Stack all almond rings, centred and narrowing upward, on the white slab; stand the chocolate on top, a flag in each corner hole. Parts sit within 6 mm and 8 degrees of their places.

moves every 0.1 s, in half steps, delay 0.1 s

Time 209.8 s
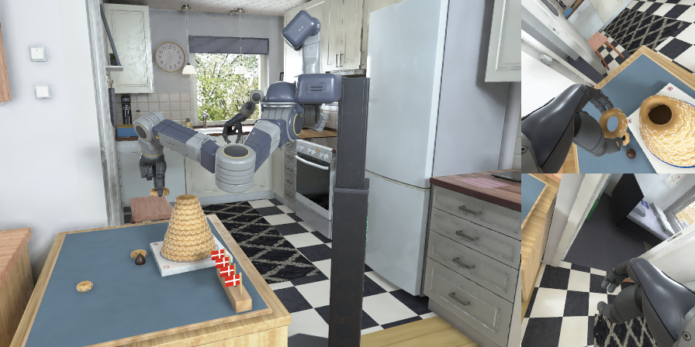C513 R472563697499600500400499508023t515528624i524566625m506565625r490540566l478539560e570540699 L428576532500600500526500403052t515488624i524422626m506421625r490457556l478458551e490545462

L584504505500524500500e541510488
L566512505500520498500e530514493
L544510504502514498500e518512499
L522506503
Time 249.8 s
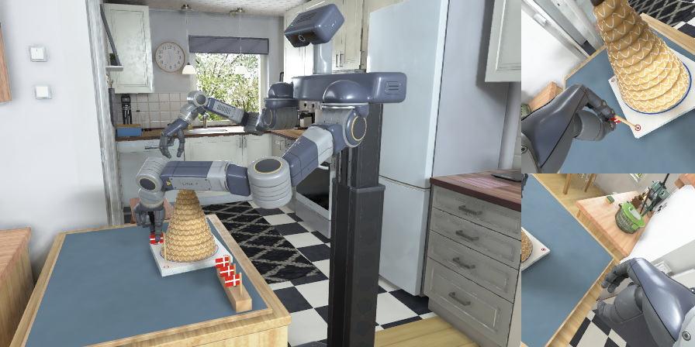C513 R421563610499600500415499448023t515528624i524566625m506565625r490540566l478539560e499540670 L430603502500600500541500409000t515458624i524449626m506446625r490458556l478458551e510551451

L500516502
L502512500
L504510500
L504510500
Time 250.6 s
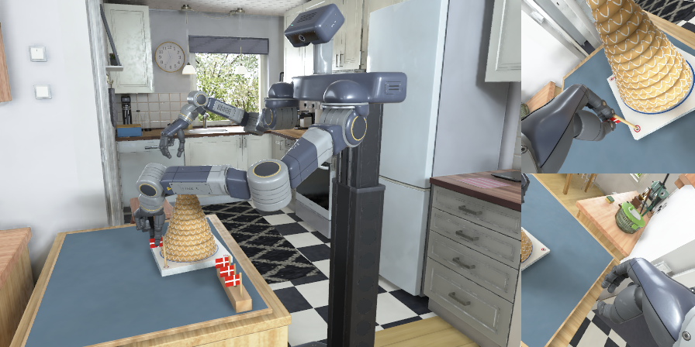C513 R421563610499600499415499448023t515528624i524566625m506565625r490540566l478539560e499540670 L429607503500600500541500409000t514458624i524449626m506446625r490458556l478458551e509553452

L502480502
L504478500
L504482496
L504484496
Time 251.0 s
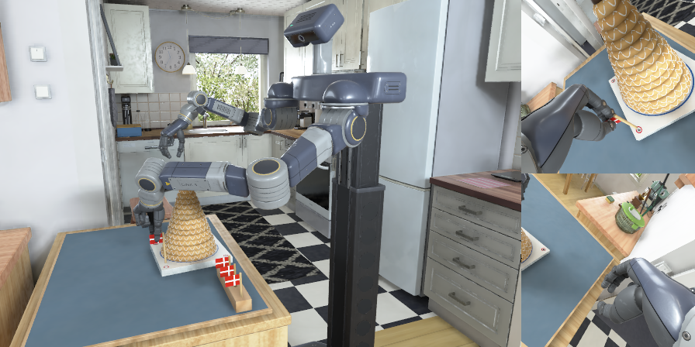C513 R420563610500600499415499448023t515528624i524566625m506565625r490540566l478539560e499540670 L429604504500600500541500409000t515458624i524449626m506446625r490458556l478458551e509552452

L502490498
Lt505481492i497512495r500499500e496490500
hold
hold
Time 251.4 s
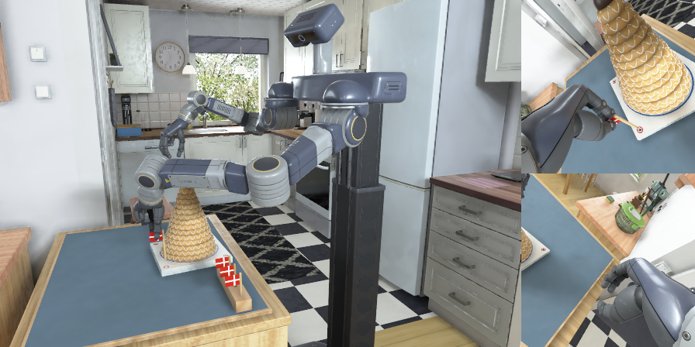C513 R420563610500600500415499448023t515528624i524566625m506565625r490540566l478539560e499540670 L429602503500600500541500409000t515458624i524449626m506446625r490457556l478458551e509550451

hold
hold
hold
L504498498
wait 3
L504506500
L502514498
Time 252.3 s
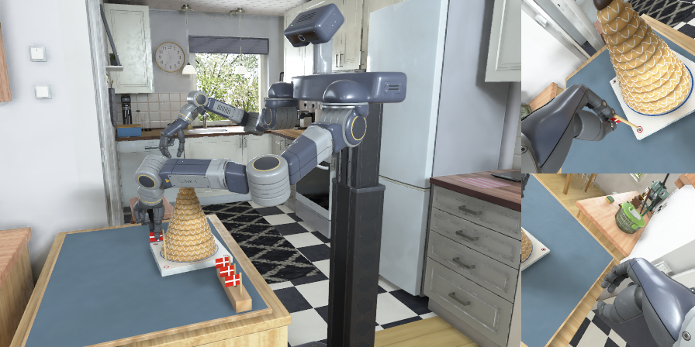C513 R421563610500600499415499448023t515528624i524566625m506565625r490540566l478539560e499540670 L429602503500600500541500409000t515458624i525449626m506446625r490457556l478458551e509550451

L502520498
L502518498
L502516498
L502512498
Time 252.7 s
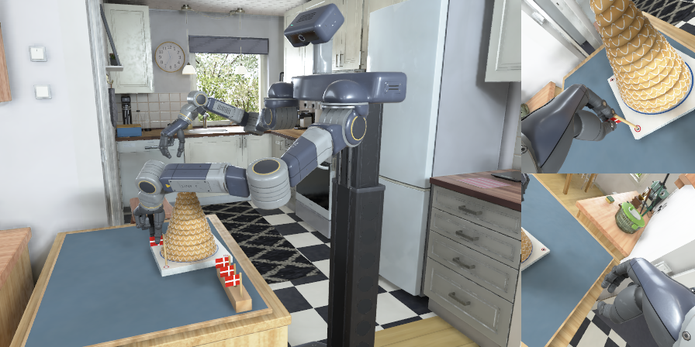C513 R421563610499600500415499448023t515528624i524566625m506565625r490540566l478539560e499540670 L429606503500600500541500409000t515458624i525449626m506446625r490457556l478458551e509552452

L502508500
L502506500
hold
L504500498
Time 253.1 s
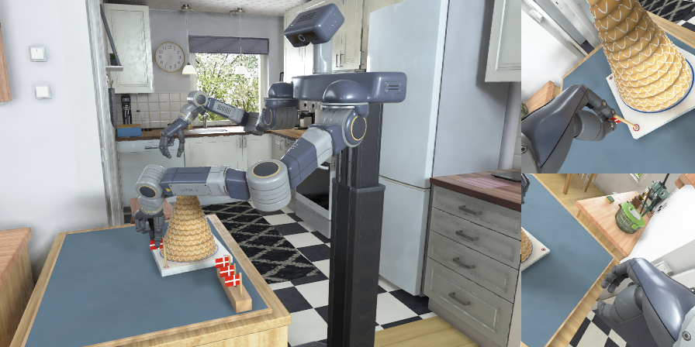C513 R421563610499600500415499448023t515528624i524566625m506565625r490540566l478539560e499540670 L429609503500600500541500409000t515458624i525449626m506446625r490457556l478458551e509553453

hold
hold
L506504494506496504500i495513495
L508508490510494508500
L508508490508494506500
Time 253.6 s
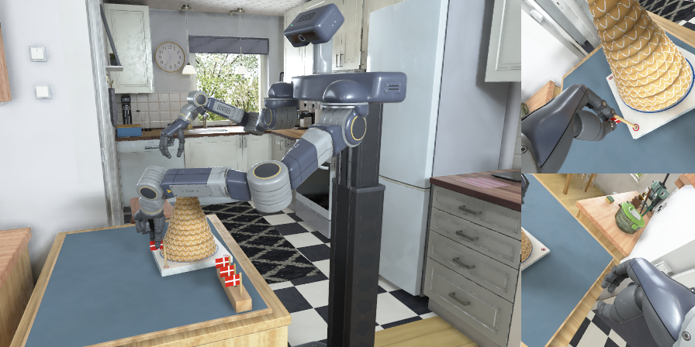C513 R420563610500600499415499448023t515528624i524566625m506565625r490540566l478539560e499540670 L429609503499600502542502409000t515458624i524449626m506446625r490457556l478458551e511554452

L506508492506496504500t504485494i498510496m500506497
Lt502495498i500503499m500502499
L502500498502498502500t501500500i501498501m500499500
L504500500t501501500i500496501m500497500
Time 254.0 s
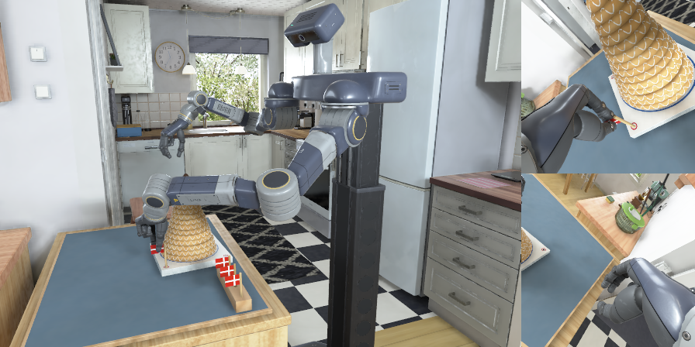C513 R421563610499600500415499448023t515528624i524566625m506565625r490540566l478539560e499540670 L430611501495600506544508411000t515460624i522450625m506447625r490457556l478458551e515558450

L504500500500500500500t501502500i501493502m500496500
Lt500503499i501492501m500496500
Lt500509499i500486500m500492500r500502503l501502503
Lt500507500i500493498m500495500r500503504l501503504
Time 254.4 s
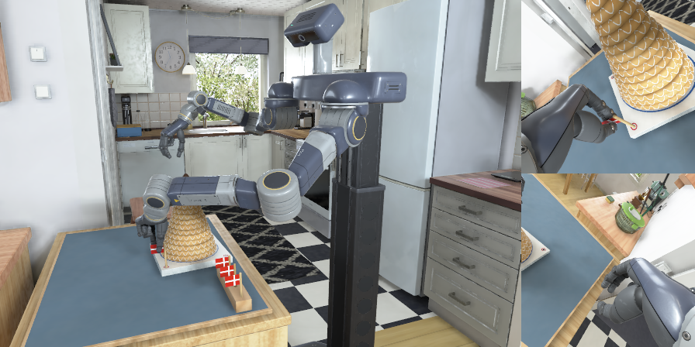C513 R421563610500600500415499448023t515528624i524566625m506565625r490540566l478539560e499540670 L430611502495600506545508411003t515462624i523445627m506442625r490457556l478458551e515558450

Li500494498r500501505l500501503
Li501498499r500501503l500501502
Ll500500502
Li500501500r500500502
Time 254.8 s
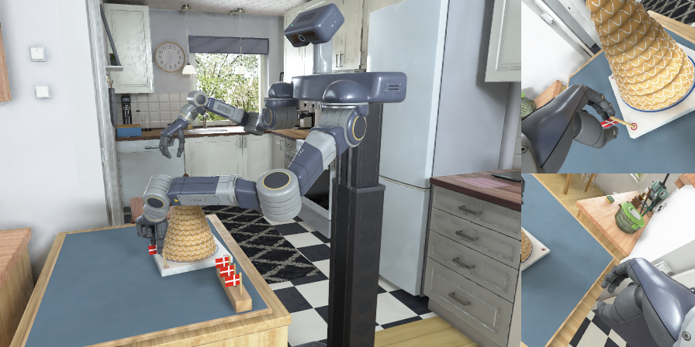C513 R421563610499600500415499448023t515528624i524566625m506565625r490540566l478539560e499540670 L430611502495600506545508411017t515469624i523436626m506437625r490459561l478460555e515558450

Li500501500r500500502l500500502
Lr500500502
Lr500500502l500500502
L502496498r500500502
L504486498r500500502
L506472498l501500501
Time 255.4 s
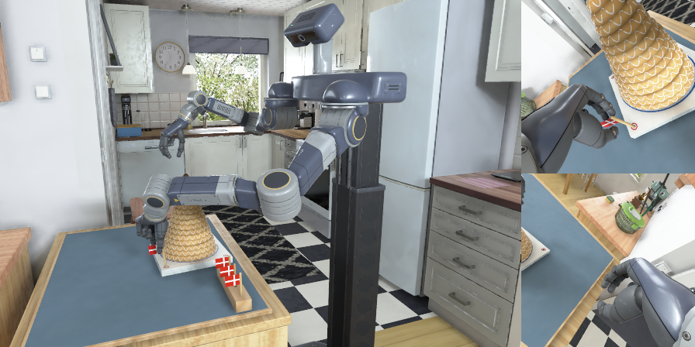C513 R421563610499600500415499448023t515528624i524566625m506565625r490540566l478539560e499540670 L430611501495600506545508411017t515469624i524437626m506437625r490460565l478460558e515558450

L514452497498502500500e501472484
L528440489496502498500
L559456474496504496500
L587478463496506496500l500501501
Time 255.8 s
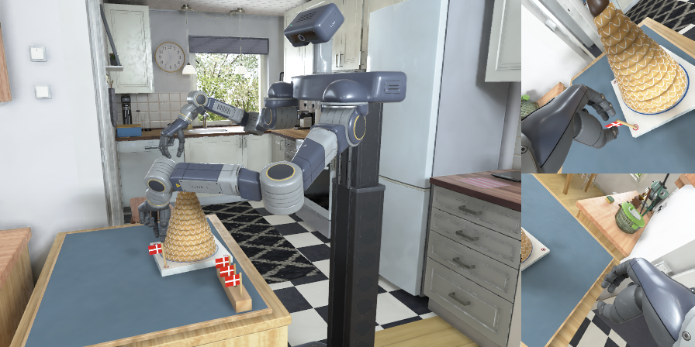C513 R420563610500600499415499448023t515528624i524566625m506565625r490540566l478539560e499540670 L435600500496600504544506410017t515469624i524437626m506437625r490460566l479460559e516553446

L600494458496508498500e578504457
L602502458496508498500e582502461
L600506460496508496500
L598508460496508496500
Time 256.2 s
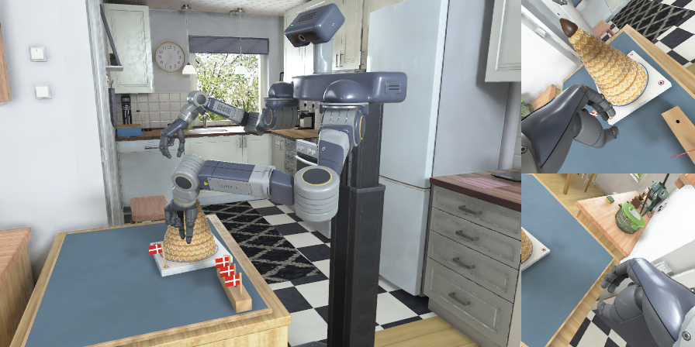C513 R421563610499600499415499448023t515528624i524566625m506565625r490540566l478539560e499540670 L456599490498600501539502408017t515469624i524437626m506437625r490460566l479461560e533553437

L592512462498508496500
L581512467500506498500e574508491
L559510476500504498500
L537506485500504498500
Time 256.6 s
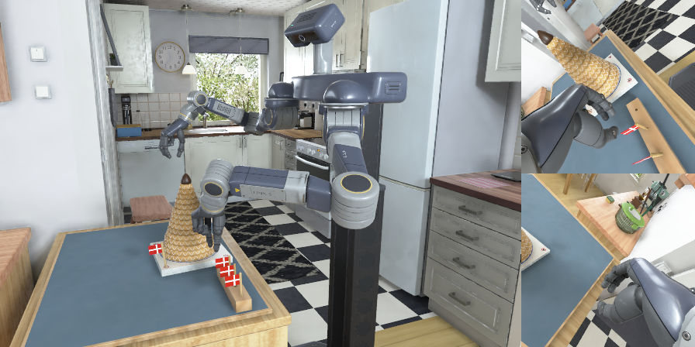C513 R421563610499600500415499448023t515528624i524566625m506565625r490540566l478539560e499540670 L475602482499600500535500406017t515469624i524437626m506437625r490460566l479461560e552556433

L518504495
L506500498
hold
hold
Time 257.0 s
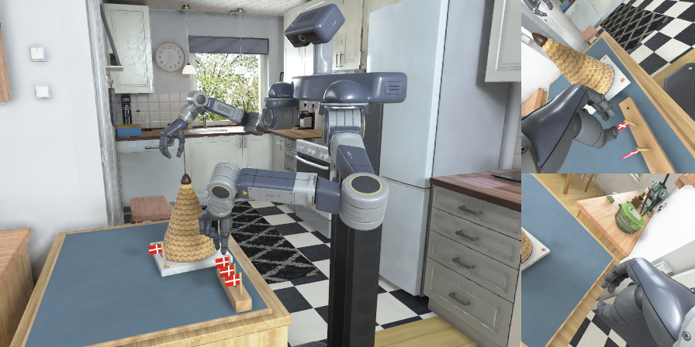C513 R421563610499600500415499448023t515528624i524566625m506565625r490540566l478539560e499540670 L478602481500600500533500406017t515469624i524437626m506437625r490460566l479461560e557557433

hold
hold
L502508498
L504518498
L504522500
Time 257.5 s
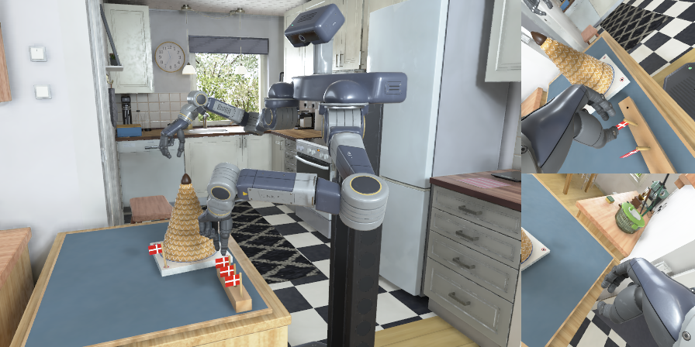C513 R421563610499600500415499448023t515528624i524566625m506565625r490540566l478539560e499540670 L478604481500600500533500406017t515469624i524437626m506437625r490460566l479461560e557557433

L504522500
L502522500
L502522500
L502522500
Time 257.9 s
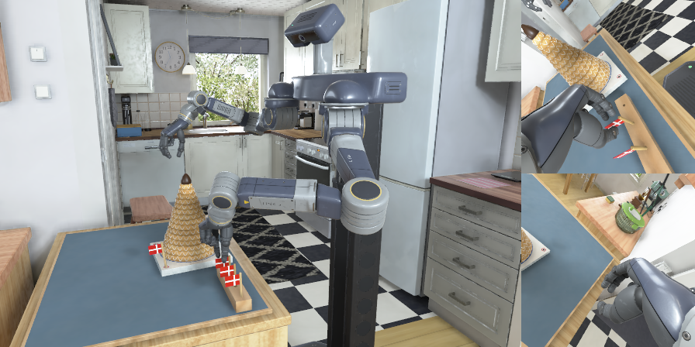C513 R421563610499600500415499448023t515528624i524566625m506565625r490540566l478539560e499540670 L478608481500600500533500406017t515469624i524437626m506437625r490460566l479461560e557559434

L502518500
hold
hold
Lt500496500i500505500m500504500
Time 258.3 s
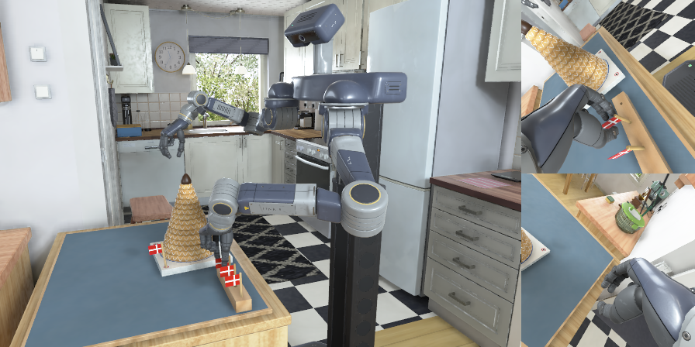C513 R421563610499600500415499448023t515528624i524566625m506565625r490540566l478539560e499540670 L478612481500600500533500406017t515469624i524437626m506437625r490460566l479461560e558561435

Lt500495500
Lt500495500i500506500m500504500
Lt500495500i500506500m500505500
Lt500496500i500506500
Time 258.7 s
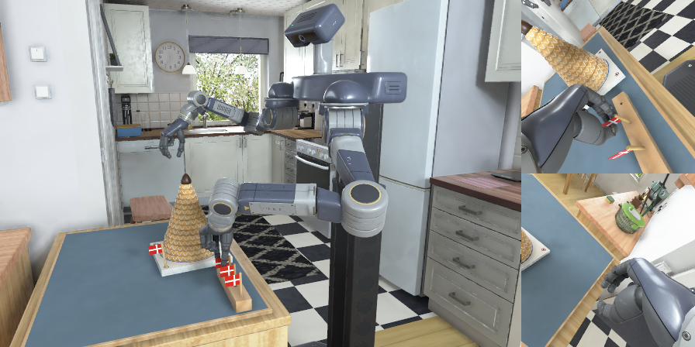C513 R421563610499600500415499448023t515528624i524566625m506565625r490540566l478539560e499540670 L478612481500600500533500406008t515465624i524442626m506441625r490460566l479461560e558561435

Lt500496500i500506499m500505500
L502498500t500495500m500505500
L502488500t500499500i500502500m500500499
L502472500t501492496i499504498m500502498r500500499l500499499e498484492
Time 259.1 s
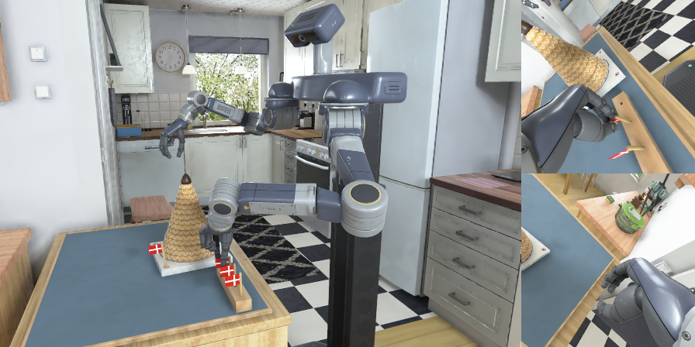C513 R421563610499600500415499448023t515528624i524566625m506565625r490540566l478539560e499540670 L478612481500600500533500406000t515461625i524448626m506447625r490460566l479461560e558561435

L504452502500498502500t501484493i497508496m499505496r500500497l501500497e498474488
L504442504500494500500t502481492i497509496m499508496l501500497e500474488
L502454512500482500500r500500497l501500497e506484492
L501474524500470500500r500500497l501500497e512494496
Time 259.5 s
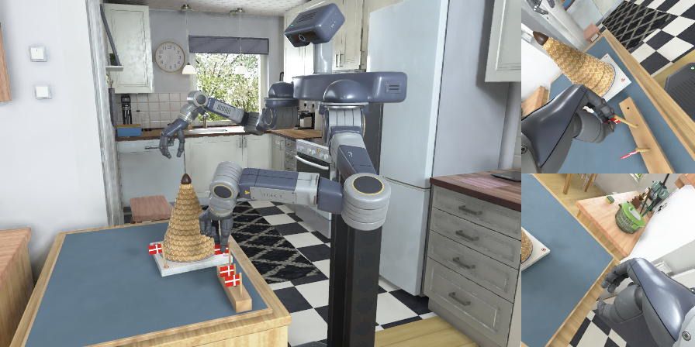C513 R421563610500600500415499448023t515528624i524566625m506565625r490540566l478539560e499540670 L478602481500600500535500406000t515459623i523449625m506447624r490460563l479461558e558557433

L503488528500464500500i498510496
L503494528500464500500r500500497l500500498
L501496528500464500500
L501494528500464500500r500499497l500500498
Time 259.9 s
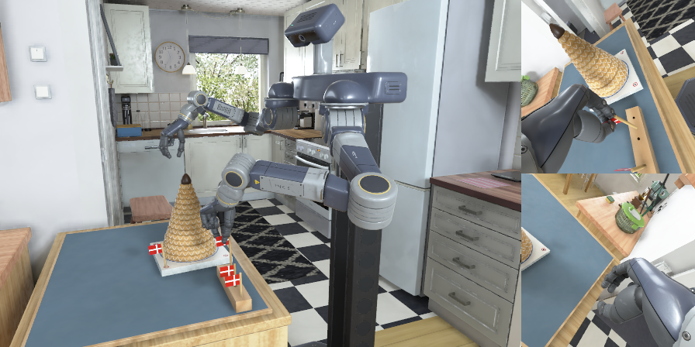C513 R421563610499600500415499448023t515528624i524566625m506565625r490540566l478539560e499540670 L478599488500600500560500420000t515459624i524449625m506447624r491460560l479461554e561556433

L503494528500464500500
L503496528500464500500e496502502
L503496528500464500500r499499498l500499499
L501496528502464502500
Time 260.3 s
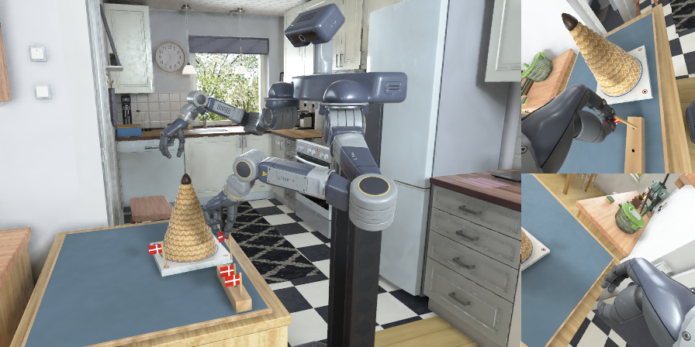C513 R421563610499600500415499448023t515528624i524566625m506565625r490540566l478539560e499540670 L478598493500600499578499437000t515459624i524449625m506447624r491459558l479461553e561557433

L501500528502464500500
L503502528500464500500t503483493r500498499l500499499
L503502528498464500500
L501504528500464500500
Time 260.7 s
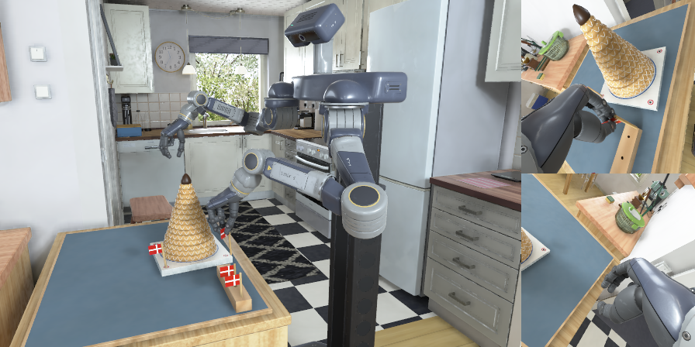C513 R421563610499600500415499448023t515528624i524566625m506565625r490540566l478539560e499540670 L478598500500600500593500464000t515459624i524449625m506447624r490457556l478459551e558563436

L501504526500464500500e461532525
L501504526500464500500e455530526
L501506528500464500500
L503506528500464500500
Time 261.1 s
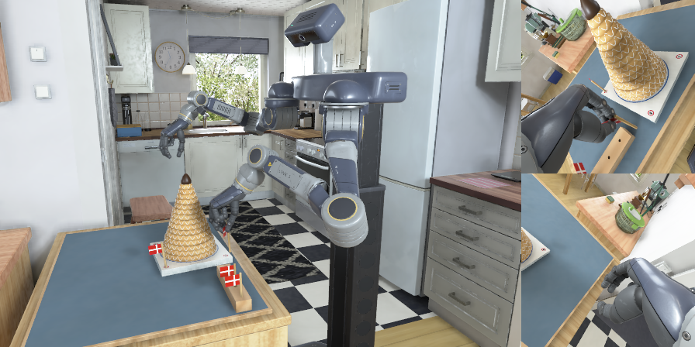C513 R421563610499600500415499448023t515528624i524566625m506565625r490540566l478539560e499540670 L478599506500600500599500487000t515459624i524449625m506447624r490457556l478459551e550570442

L503506528500464502500
L501506526500464500500
L501506526500464500500
L501508526498464500500
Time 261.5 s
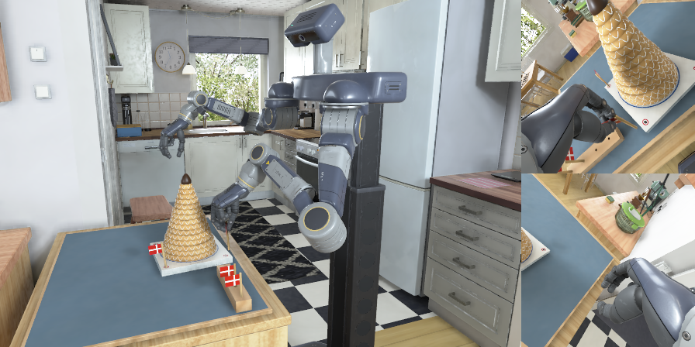C513 R421563610499600500415499448023t515528624i524566625m506565625r490540566l478539560e499540670 L478600513500600500598500519000t515459624i524449625m506447624r490457556l478459551e539578451

L503508524498468500500e454518546
L503506520500474500500e464512539
L504502512500484500500e481506523
Le494502508
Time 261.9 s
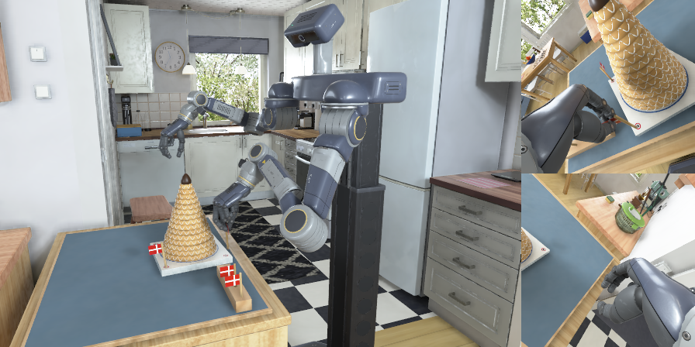C513 R420563610500600500415499448023t515528624i524566625m506565625r490540566l478539560e499540670 L478602518500600500592500540000t515459624i524449625m506447624r490457556l478459551e530583462

hold
hold
hold
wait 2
L500500498
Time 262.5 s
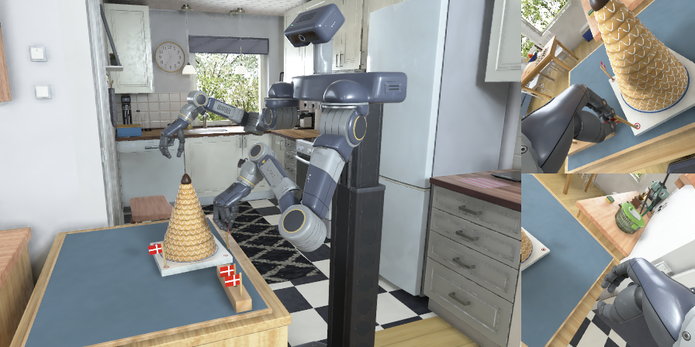C513 R421563610499600500415499448023t515528624i524566625m506565625r490540566l478539560e499540670 L478602518500600499591500541000t515459624i524449625m506447624r490457556l478459551e529583463

hold
hold
Li497510495m500506497l500499500
hold
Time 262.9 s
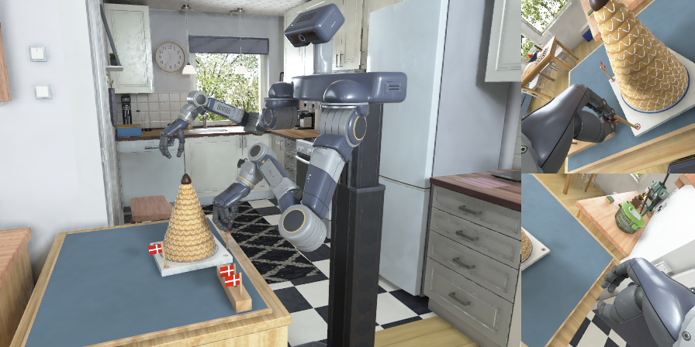C513 R421563610499600499415499448023t515528624i524566625m506565625r490540566l478539560e499540670 L478602518500600499591500541000t515459624i524449625m506447624r490457556l478459551e529583463

L500502498
L498510496
L496516496
L496518496
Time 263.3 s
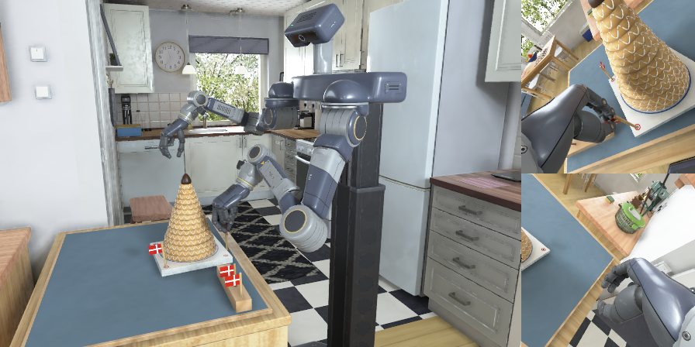C513 R421563610500600499415499448023t515528624i524566625m506565625r490540566l478539560e499540670 L477603518500600499591500541000t515459624i524450625m507447624r490457556l478458551e530583462

L498516496
L500514496
L502510498
L502508500
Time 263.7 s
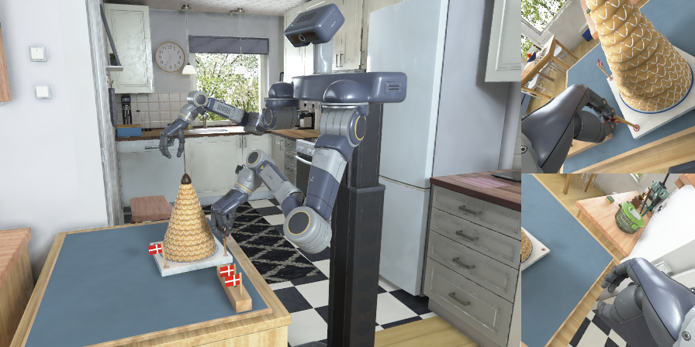C513 R421563610499600499415499448023t515528624i524566625m506565625r490540566l478539560e499540670 L476607517500600499591500541000t515459624i524450625m507447624r490457556l478458551e532583462

L502508500
hold
Lt505483493
hold
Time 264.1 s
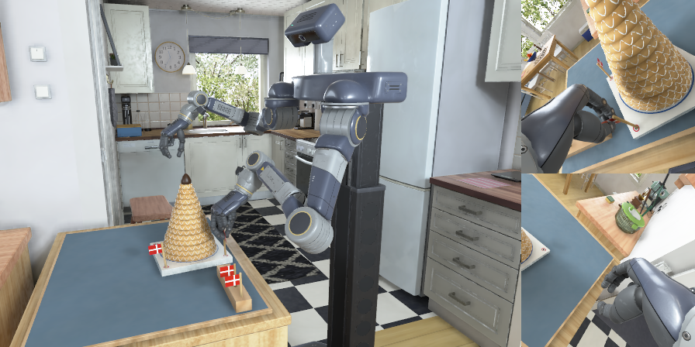C513 R421563610499600500415499448023t515528624i524566625m506565625r490540566l478539560e499540670 L476608517500600499591500541000t514459623i524450625m507447624r490457556l478458551e533584462

hold
L502496500
L502488500
L502482498
L504480496
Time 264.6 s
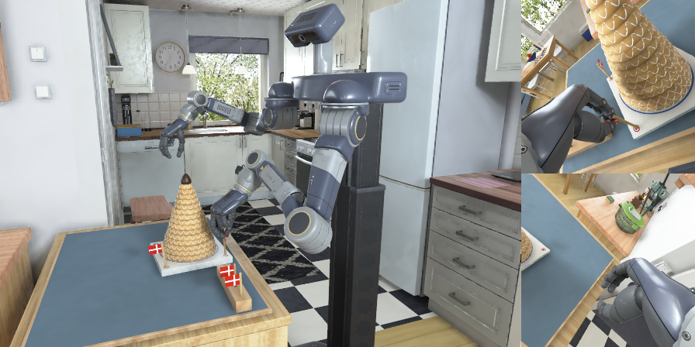C513 R420563610500600499415499448023t515528624i524566625m506565625r490540566l478539560e499540670 L476607517500600499591500541000t515459624i524450625m507447624r490457556l478458551e532584462

L504482494
L504486494
L502490496
L502496498
